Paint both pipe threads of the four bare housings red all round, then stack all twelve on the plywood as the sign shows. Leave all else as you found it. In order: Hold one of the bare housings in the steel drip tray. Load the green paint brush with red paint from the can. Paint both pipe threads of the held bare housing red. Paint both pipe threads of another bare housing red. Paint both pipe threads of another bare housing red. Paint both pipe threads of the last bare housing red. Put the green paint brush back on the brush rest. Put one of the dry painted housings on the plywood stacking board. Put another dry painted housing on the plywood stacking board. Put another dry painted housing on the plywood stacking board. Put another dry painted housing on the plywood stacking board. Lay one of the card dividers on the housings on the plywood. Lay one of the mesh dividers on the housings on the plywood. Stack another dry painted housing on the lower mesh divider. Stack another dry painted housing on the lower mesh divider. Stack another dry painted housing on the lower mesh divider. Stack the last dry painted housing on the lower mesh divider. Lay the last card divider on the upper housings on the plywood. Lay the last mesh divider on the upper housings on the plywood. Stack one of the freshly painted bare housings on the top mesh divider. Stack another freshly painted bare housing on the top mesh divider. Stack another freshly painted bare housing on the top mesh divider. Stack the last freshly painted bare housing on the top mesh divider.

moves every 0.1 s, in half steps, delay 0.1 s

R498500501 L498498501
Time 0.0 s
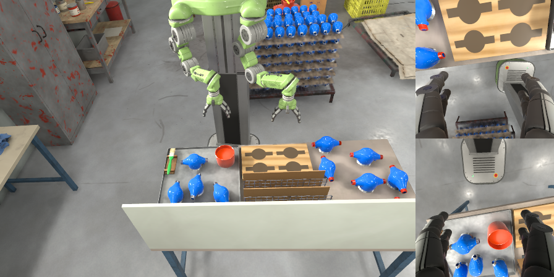C547 R481790565500600500598500479126t518426647i518574647m482574647r482426647e446748631 L580796547500600500402500521126t518574647i518426647m482426647r482574647e543758610

B503498505
B509492517
L498500501 B519484533
B528477548
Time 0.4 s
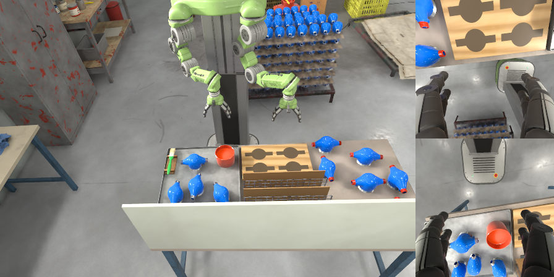C547 R482790562500600500599500483126t518426647i518574647m482574647r482426647e443748626 L581796549500600500401500517126t518574647i518426647m482426647r482574647e541758609

R491502494 B536472560
B541469568
B543467572
B542468571
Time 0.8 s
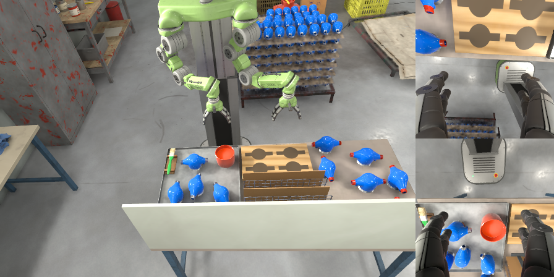C547 R481790544500600500600500505126t518426647i518574647m482574647r482426647e432748602 L581796552500600500400500495126t518574647i518426647m482426647r482574647e531758604

B538471565
B532475555
B523481542
B514488526
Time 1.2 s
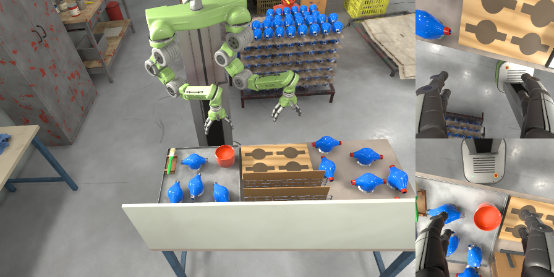C547 R484791532500600500598500520126t518426647i518574647m482574647r482426647e426748580 L582796555500600501402500480126t518574647i518426647m482426647r482574647e524758599

hold
hold
hold
hold
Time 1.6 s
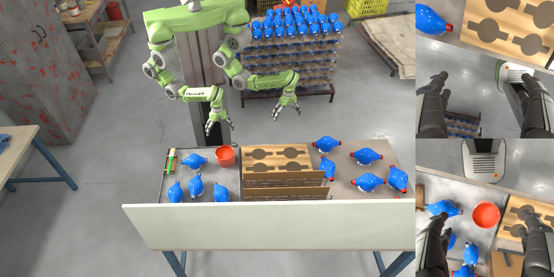C547 R484790533500600500598500520126t518426647i518574647m482574647r482426647e426748578 L582796556500600500402500480126t518574647i518426647m482426647r482574647e523758598

hold
hold
hold
hold
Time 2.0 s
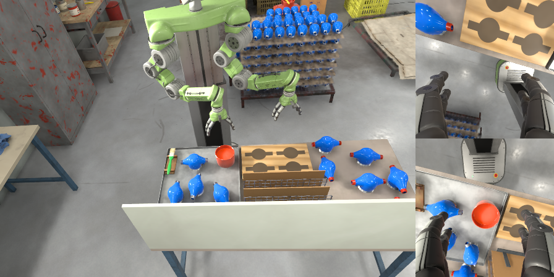C547 R484791532500600500598500520126t518426647i518574647m482574647r482426647e426748578 L582796555500600500402500480126t518574647i518426647m482426647r482574647e523758598

hold
hold
R500502503 L500502503
R498512501e500512500 L498512501e500512500
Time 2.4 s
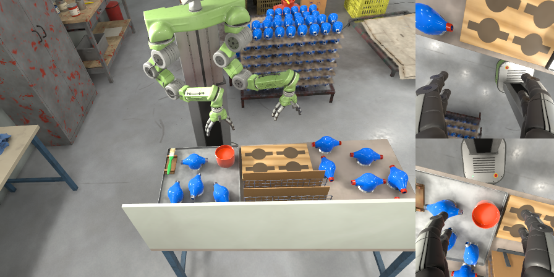C547 R484791532500600500598500520126t518426647i518574647m482574647r482426647e426748578 L582796556500600500402500480126t518574647i518426647m482426647r482574647e523758598

R497528500e500528500 L497528500e500528500
R497544500e500542500 L497544500e500542500
R498552501e500550500 L498552501e500550500
R498552501e500552500 L500552503e500550500
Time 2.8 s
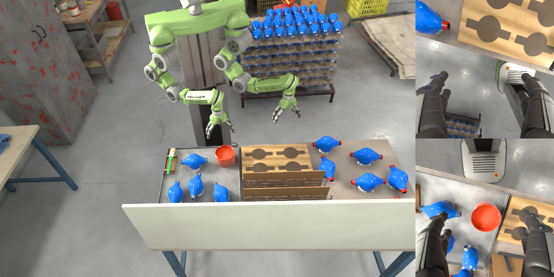C547 R484799532500600500598500520126t518426647i518574647m482574647r482426647e426756578 L582804556500600500402500480126t518574647i518426647m482426647r482574647e523766598

R501544502e500546500 L500542503e500546500
R498530501e502536499 L498528501e502536499
L498512501
hold
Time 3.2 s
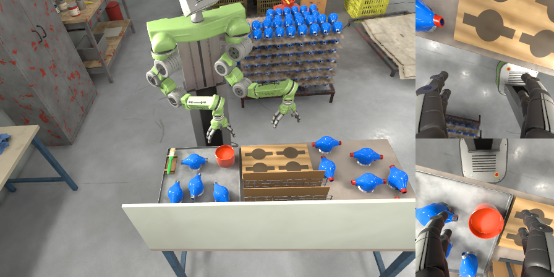C547 R484806532500600500598500520126t518426647i518574647m482574647r482426647e426764578 L582811556500600500402500480126t518574647i518426647m482426647r482574647e523773598

hold
Re500500500 L498500501e502502499
hold
R499500498t500503500i500497500m500497500r500503500 Lt500497500i500504500m500504500r500496500
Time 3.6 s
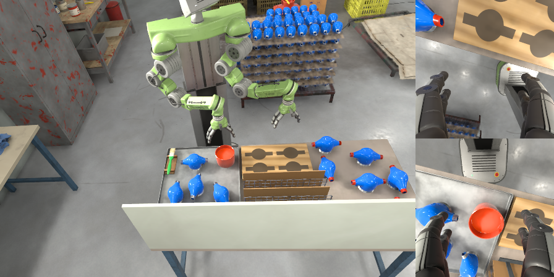C547 R484806532500600500598500520126t518426647i518574647m482574647r482426647e426763578 L582811556500600500402500480126t518574647i518426647m482426647r482574647e523773598

R498502484500498500500t500509500i500495500m500495500r500505500 Lt500491500i500509500m500509500r500491500
R497502467500496500500t500505500 Lt500488500i500512500m500512500r500488500
R496504442500496500500t500503500i500496500m500496500r500504500 Lt500490500i500511500m500511500r500489500
R495506421500494500500t500502500i500496500m500496500r500504500 Lt500492500i500511500m500511500r500489500
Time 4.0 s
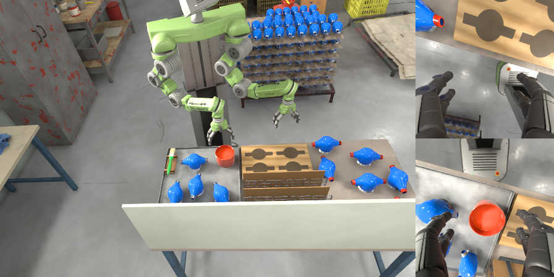C547 R484807523500600501597500523119t518433647i518567647m482567647r482433647e429763575 L582811556500600500402500480106t518561647i518440647m482440647r482560647e523773598

R493508408499492498500i500496500m500496500r500504500 Lt500494500i500511500m500511500r500489500
R493510402499492498500t500502500 Lt500495500i500511500m500511500r500489500
R493510398497492500500t500503501i500493501m500493501r500507501 Lt500494500i500511500m500511500r500489500
R493510398498492501500t500517502i500474502m500474502r500526502 Lt500493500i500511500m500511500r500489500
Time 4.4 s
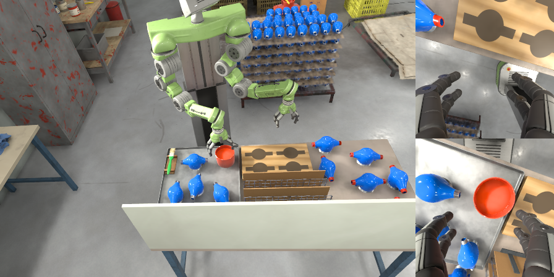C547 R483808505500600501596500528112t518436647i518563647m482563647r482437647e436763564 L582811556500600500402500480088t518555647i518451647m482451647r482549647e523773598

R492510400497492500500t500502501i500496501m500496501r500504501 Lt500492500i500511500m500511500r500489500
R492510400497492500500t500496498i500507498m500507498r500493498 Lt500492500i500512500m500512500r500488500
R492512400497492500500t500491498 Lt500491500i500512500m500512500r500488500
R494512399497492500500r500491498 Lt500491500i500505500m500505500r500495500
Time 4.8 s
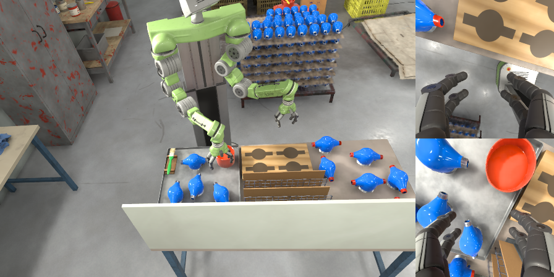C547 R481811483500600501594500534107t518437647i518560647m482560647r482440647e443760548 L582811556500600500402500480064t518545647i518464647m482464647r482536647e523773598

R494514399497492500500 Lt500491500i500505500m500505500r500495500
R493516402497492500500 Lt500489500
R494518409499494498500i500501500m500501500 Lt500491498i500516496m500516496r500484496
R495520421496494498500 Lt500498500i500501500m500501500r500499500
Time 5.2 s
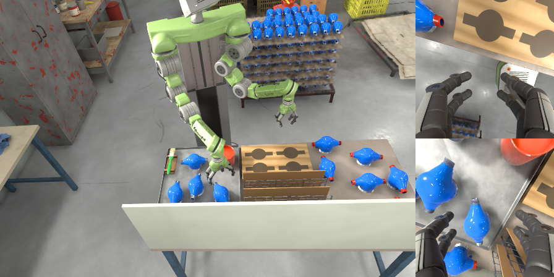C547 R480815461500600502592500539112t518436647i518564646m482564646r482436647e447756532 L582811556500600500402500480040t518531646i518475645m482475645r482525645e523773598

R496520445496494498500 Lt500495499i500504499m500504499r500496499
R497518467 Lt500500501i500493502m500493502r500507502
R498510487
hold
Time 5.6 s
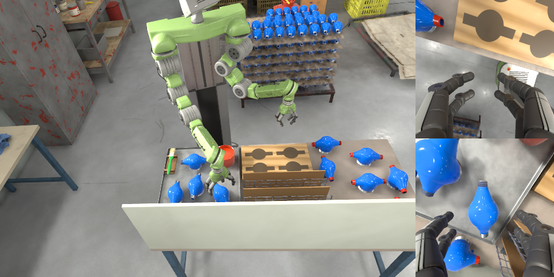C547 R480818454500600500591500541112t518436647i518564646m482564646r482436647e448753525 L582811556500600500402500480045t518531647i518470647m482470647r482530647e523773598

Li500498500m500498500r500502500
hold
hold
hold
hold
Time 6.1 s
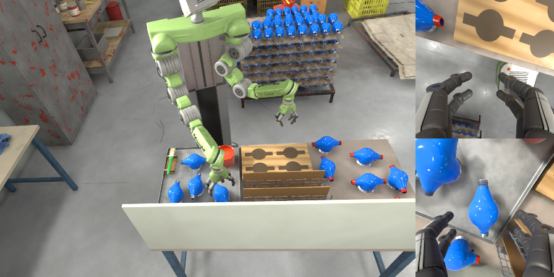C547 R480818454500600500591500541112t518436647i518564646m482564646r482436647e448754525 L582811556500600500402500480046t518531647i518469647m482469647r482531647e523773598

hold
L497498502
hold
R497498502
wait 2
R498510501t500504500i500496500m500496500r500503500
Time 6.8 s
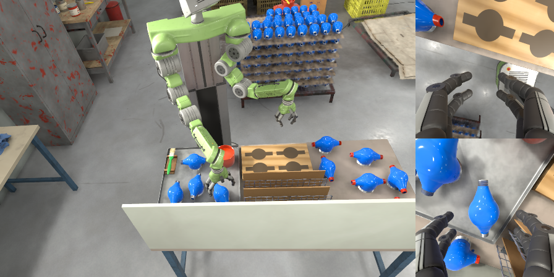C547 R480818454500600500591500541112t518436647i518564646m482564646r482436647e448754525 L582811556500600500402500480046t518531647i518469647m482469647r482531647e523773598

R497524502t500509500i500490500m500490500r500509500
R496542501t500512500i500487500m500487500r500512500
R494556499500500500500i500487500m500487500r500512500
R496562501t500506500i500487500m500487500r500512500
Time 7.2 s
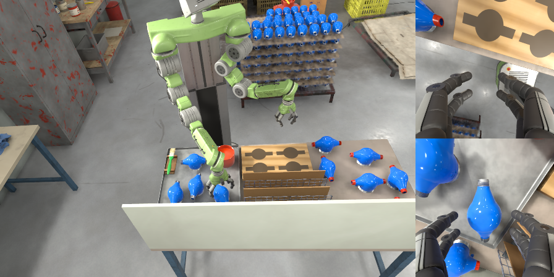C547 R479828454500600500591500541086t518448647i518550646m482550646r482449647e448756524 L582811556500600500402500480046t518531647i518469647m482469647r482531647e523773598

R497558502t500503500i500487500m500487500r500512500 L498498501
R497546502t500505500i500494500m500494500r500511500
R498530501t500507500i500499500m500499500r500505500
R497518502t500509500r500501500
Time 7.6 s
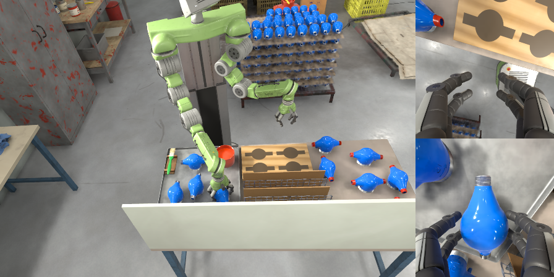C547 R479836454500600500591500541075t518453647i518544646m482544646r482455647e449758523 L582811556500600500402500480046t518531647i518469647m482469647r482531647e523773598

Rt500499500i500498500m500498500r500501500
Rt500510499i500477497m500477497r500522497
Rt500525496i500456489m500457489r500542489
Rt500537490i500445479m500445479r500555479
Ri500447480m500448480r500555479
Ri500449480
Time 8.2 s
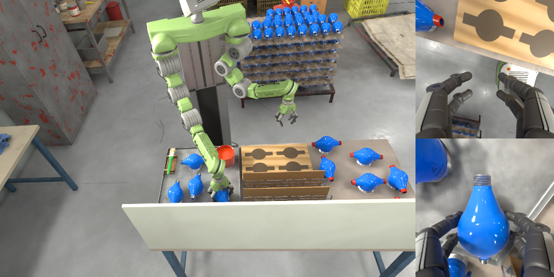C547 R479837454500600500591500541069t519456646i518541646m482541646r482456646e449758523 L582811556500600500402500480046t518531647i518469647m482469647r482531647e523773598

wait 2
Ri500448480
hold
R500498503
R500496503
R500486503
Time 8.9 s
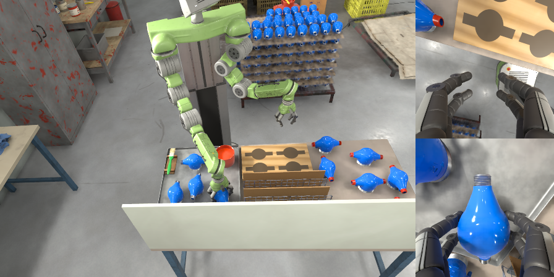C547 R479837454500600500591500541069t519456646i518541646m482541646r482456646e448758523 L582811556500600500402500480046t518531647i518469647m482469647r482531647e523773598

R500470503
R500446500
R498430501 L498498504
R500418500
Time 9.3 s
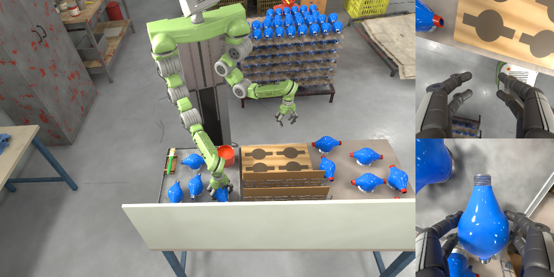C547 R479829454500600500591500541069t519456646i518541646m482541646r482456646e448758525 L582811556500600500402500480046t518531647i518469647m482469647r482531647e523773599

R498420501
R500436500
R497456500
R498476501
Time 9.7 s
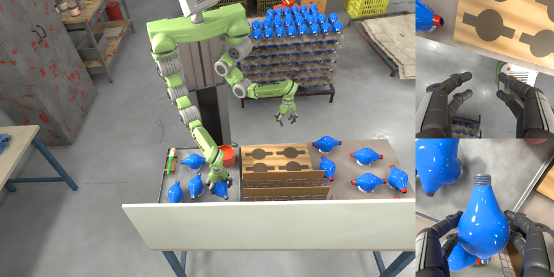C547 R479817454500600500591500541069t519456646i518541646m482541646r482456646e448754525 L582811556500600500402500480046t518531647i518469647m482469647r482531647e523773599

R498488501
hold
Re502482493
hold
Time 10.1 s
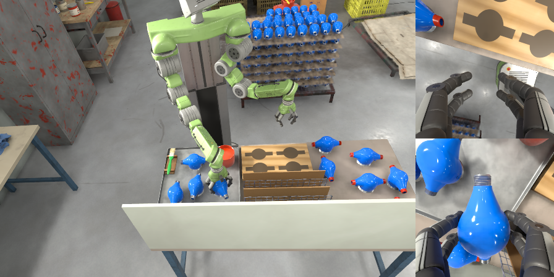C547 R479816454500600500591500541069t519456646i518541646m482541646r482456646e448753525 L582811556500600500402500480046t518531647i518469647m482469647r482531647e523773599

hold
hold
B495495505
B486486514
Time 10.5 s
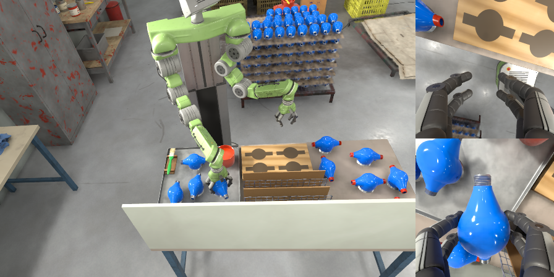C547 R479816454500600500591500541069t519456646i518541646m482541646r482456646e447753525 L582811556500600501402500479046t518531647i518469647m482469647r482531647e522773599

B475475524
B467467532
B461460538
B457455542
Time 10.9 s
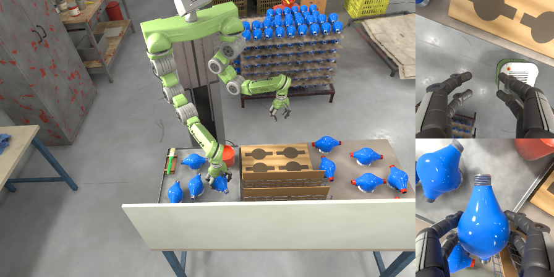C547 R477816468500600500586500550069t519456646i518541646m482541646r482456646e439753534 L568811580500600500405500470046t518531647i518469647m482469647r482531647e507773614

B455454543
B457456542
B462460538
B468466533
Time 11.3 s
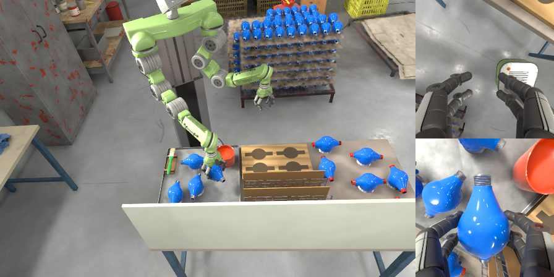C547 R472816483500600500580500560069t519456646i518541646m482541646r482456646e427753543 L549811605500600500409500459046t518531647i518469647m482469647r482531647e485773631

R502496499 B475475525
B485485515
B494494506
hold
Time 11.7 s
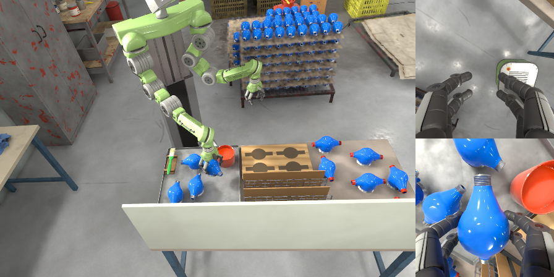C547 R469816487501600500577500563069t519456646i518541646m482541646r482456646e422753547 L542810612500600500411500455046t518531647i518469647m482469647r482531647e475773638

Ri501448480m501449480r501555480
hold
Ri501448480m501449480r501555480
Rt499535491i501448480m501449480r501555480
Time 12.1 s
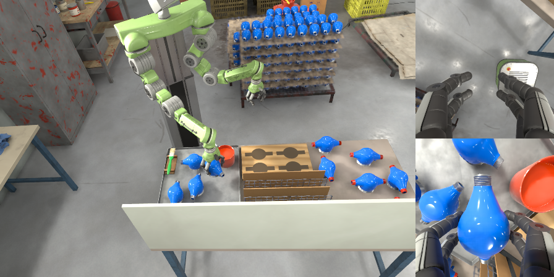C547 R471816486500600500577500563069t519456646i518541646m482541646r482456646e422753547 L544811611500600500411500455046t518531647i518469647m482469647r482531647e475773638

Ri501448480m501449480r501555480
Ri501448480m501449480r501555480
Ri501448480m501449480r501555480
Ri501448480m501449480r501555480
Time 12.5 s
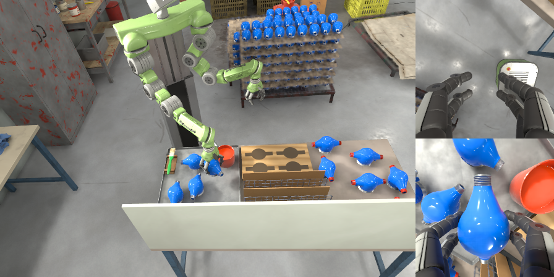C547 R470816487500600500577500563069t519456646i518541646m482541646r482456646e422753547 L543811612500600500411500455046t518531647i518469647m482469647r482531647e475773638

Ri501448480m501449480r501555480
R490484500500502500500i501448480m501449480r501555480 L509498498
R482470496500504500500i501448480m501449480r501555480 L524498492
R468450487500508500500i501448480m501449480r501555480e496494495 L548498484e547484482
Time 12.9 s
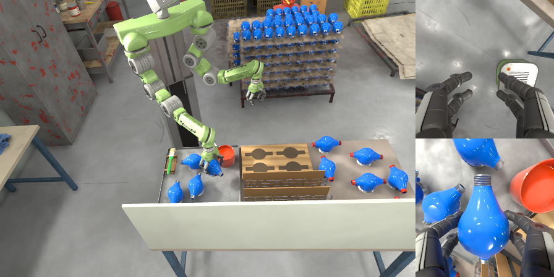C547 R468813486500600500579500562069t519456646i518541646m482541646r482456646e421752547 L547811610500600500411500455046t518531647i518469647m482469647r482531647e478773637

R457432480500510500500i502448480m502449480r502555480e494500492 L566498475e562474476
R448418474500512500500i502448480m502449480r502555480e492502489 L564496472e559476475
R442412474500514500500i502448480m502449480r502555480e492498486 L545498471499502498500e545486481
R439408473500514500500i502448480m502449480r502555480 L523494457499504498500
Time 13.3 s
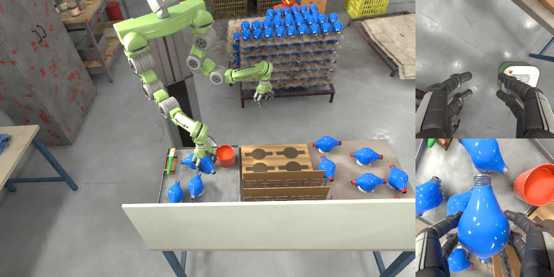C547 R458797481500600500584500554069t519456646i518541646m482541646r482456646e417753545 L559811604499600501410499456046t518531647i518469647m482469647r482531647e489768632

R438406472500514500500i502448480m502449480r502555480 L504494439
R435408471500514500500i502448480m502449480r502555480 L490492417500504497500
R435408471500514500500i502448480m502449480r502555480 L479494403499506498500
R437410470501512502500i502448480m502449480r502555480 L470494395499508498500
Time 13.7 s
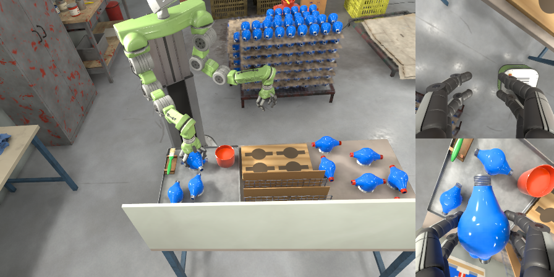C547 R447781475501600499588500547069t519456646i518541646m482541646r482456646e412743541 L558810589500600501409500459046t518531647i518469647m482469647r482531647e493766626

R437410470501512502500i502448480m502449480r502555480 L463494395499510498500
R435412471501514502500i502448480m502449480r502555480 L455494398497510500500
R433412471500516500500i502448480m502449480r502555480 L449496403498510501500e503496458
R430416470500516500500i502448480m502449480r502555480 L441496406498510501500e500498457
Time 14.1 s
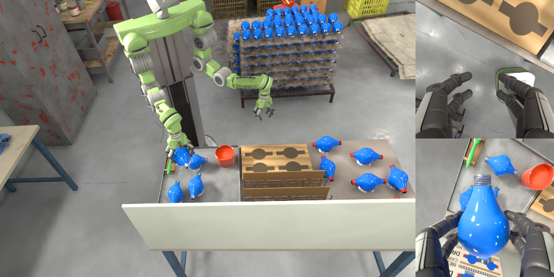C547 R432762468501600500593499536069t519456646i518541646m482541646r482456646e407729536 L548810564500600501406501466046t518531647i518469647m482469647r482531647e494764618

R429420469500516500500i502448480m502449480r502555480 L438496409497510500500
R431438469500516500500i502448480m502449480r502555480 L432496414497510500500
R438460474498514501500i502448480m502449480r502555480 L426498418498510501500
R457488483498510501500i502448480m502449480r502555480e483480488 L421498422498510501500e495494476
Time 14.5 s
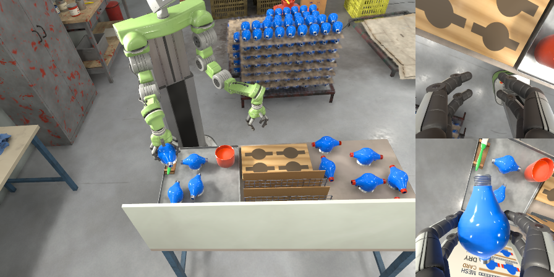C547 R420752462501600500596499527069t519456646i518541646m482541646r482456646e401717532 L535809548500600501404501472046t518531647i518469647m482469647r482531647e492762610

R477510493498506501500i502448480m502449480r502555480e491500494 L419498426498510501500e483496461
R493514500i502448480m502449480r502555480 L416498433498510501500
R501504504i502448480m502449480r502555480 L413498435498510501500
Ri502448480m502449480r502555480 L408498442498510501500
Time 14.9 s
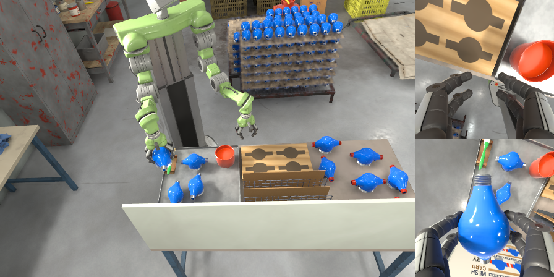C547 R417755460500600500597500525069t519456646i518541646m482541646r482456646e399718531 L517809532500600501402500479046t518531647i518469647m482469647r482531647e488761602

R499494506500500500500i502448480m502449480r502555480 L404500447498508501500
Ri502448480m502449480r502555480 L401500452498508501500
Ri502448480m502449480r502555480 L399500456498510501500e469496469
R501494504i502448480m502449480r502555480 L397500460498510501500e467498470
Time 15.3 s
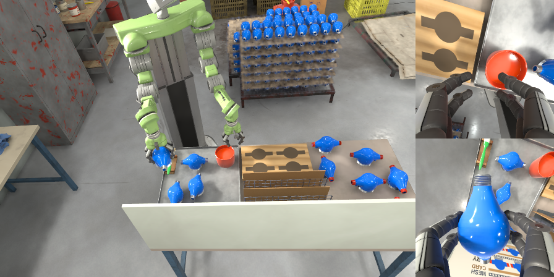C547 R417755460500600500597500525069t519456646i518541646m482541646r482456646e399718531 L497810521500600501401500486046t518531647i518469647m482469647r482531647e481759596

Ri502448480m502449480r502555480 L396502466498508501500e464494472
Ri502448480m502449480r502555480 L394500473498508501500e462492473
Ri502448480m502449480r502555480 L393502478498510501500
Ri502448480m502449480r502555480 L392504484498510501500
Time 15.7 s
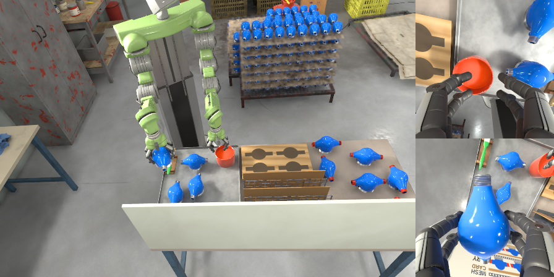C547 R417755460500600500597500525069t519456646i518541646m482541646r482456646e399718531 L474811514500600500400501492046t518531647i518469647m482469647r482531647e473758591

Ri502448480m502449480r502555480 L392504487498508501500
Ri502448480m502449480r502555480 L390506493498508501500
Ri502448480m502449480r502555480 L388506497498508501500
Ri502448480m502449480r502555480 L390506503500508500500
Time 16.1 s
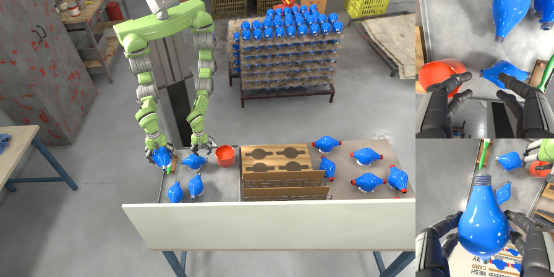C547 R417755460500600500597500525069t519456646i518541646m482541646r482456646e399718531 L451812512501600500400501498046t518531647i518469647m482469647r482531647e463756588

Ri502448480m502449480r502555480 L390508508501506502500
Ri502448480m502449480r502555480 L391510512500506503500
Ri502448480m502449480r502555480 L392512517498506501500
Ri502448480m502449480r502555480 L393516521498506501500
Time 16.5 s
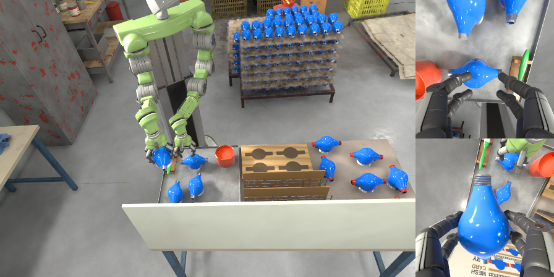C547 R417755460500600500597500525069t519456646i518541646m482541646r482456646e399718531 L428815513501600501400501503046t518531647i518469647m482469647r482531647e453754586

Ri502448480m502449480r502555480 L394518525498506501500
Ri502448480m502449480r502555480 L403524528
Ri502448480m502449480r502555480 L415528527
Ri502448480m502449480r502555480 L440532523500502503500
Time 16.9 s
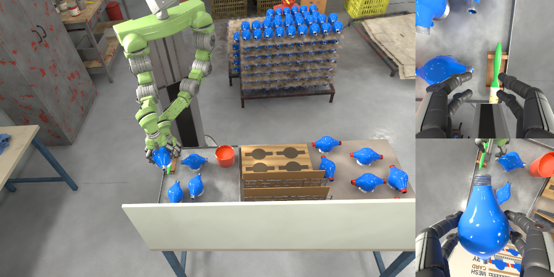C547 R417755460500600500597500525069t519456646i518541646m482541646r482456646e399718531 L407820518501600500400501505046t518531647i518469647m482469647r482531647e443753586

Ri502448480m502449480r502555480 L464530515500504503500
Ri502448480m502449480r502555480 L486520508
Ri503448480m503449480r503555480 L496506505
Ri503448480m503449480r503555480
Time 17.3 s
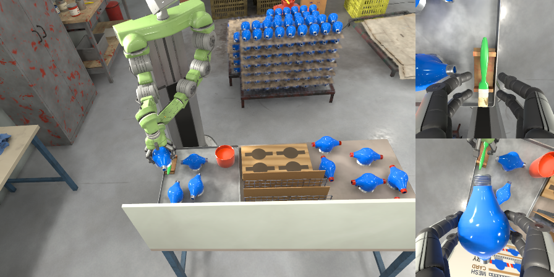C547 R417755460500600500597500525069t519456646i518541646m482541646r482456646e400718531 L402825520500600500400500507046t518531647i518469647m482469647r482531647e441753586

Ri503448480m503449480r503555480
Ri503448480m503449480r503555480
Ri503448480m503449480r503555480
Ri503448480m503449480r503555480
Ri503448480m503449480r503555480
Ri503448480m503449480r503555480
R503492508i503448480m503449480r503555480 L502498506
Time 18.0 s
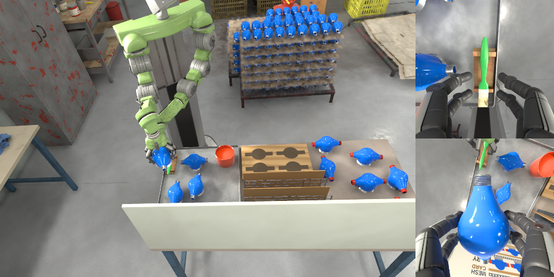C547 R417755460500600500597500525069t519456646i518541646m482541646r482456646e399718531 L402825520500600500400500507046t518531647i518469647m482469647r482531647e441753586

Ri503448480m503449480r503555480 L503498508
Ri503448480m503449480r503555480
Ri503448480m503449480r503555480
Ri503448480m503449480r503555480
